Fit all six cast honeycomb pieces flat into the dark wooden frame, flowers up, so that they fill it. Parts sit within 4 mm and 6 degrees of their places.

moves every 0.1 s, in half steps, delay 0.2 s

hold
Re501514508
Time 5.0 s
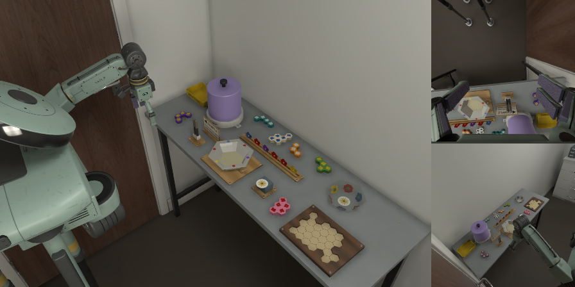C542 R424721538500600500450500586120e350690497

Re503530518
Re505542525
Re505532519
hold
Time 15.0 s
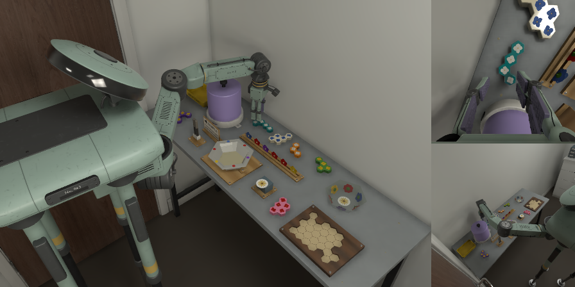C542 R534769593501600500454500411053e451704558

R501522496
hold
R500502500
hold
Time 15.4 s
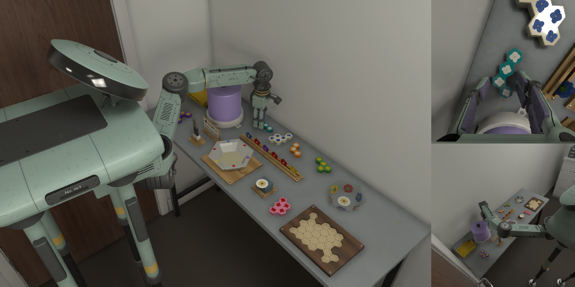C542 R535776591501600500454500411053e451707559

R500500500500500500475
R500502500
hold
hold
hold
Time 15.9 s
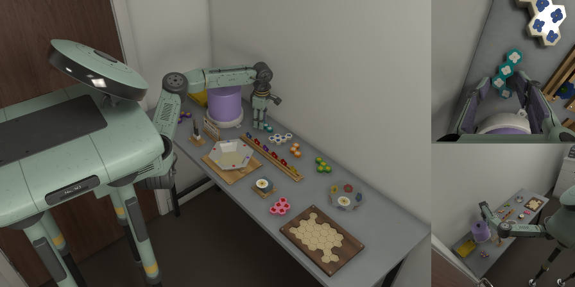C542 R535776591501600500454500411046e451707559

hold
hold
hold
hold
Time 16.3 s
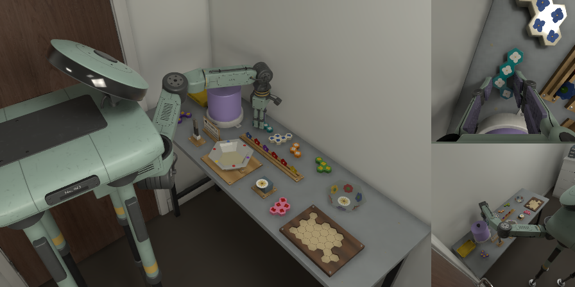C542 R535776591501600500454500411040e451707559

hold
R500480500500502500500
R501460498500506500500
R502450488500516500500e502472494
R506450474500530500500e501470493
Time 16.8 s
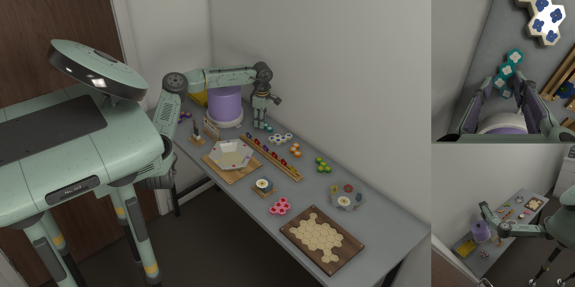C542 R535775591501600500453500412040e451707559

R510458456500536500500e499476494
R512468445500536500500e498482496
R514478439500538500500e498486496
R515486437500538500500e503490497
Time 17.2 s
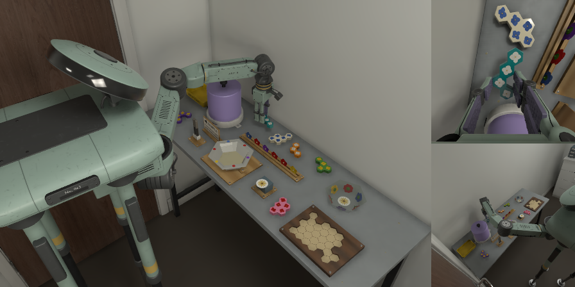C542 R537763584501600500435500424040e450700557

R515492435499538502500e505492497
R514494436499536502500
R515496435500536500500
R516498433500538500500
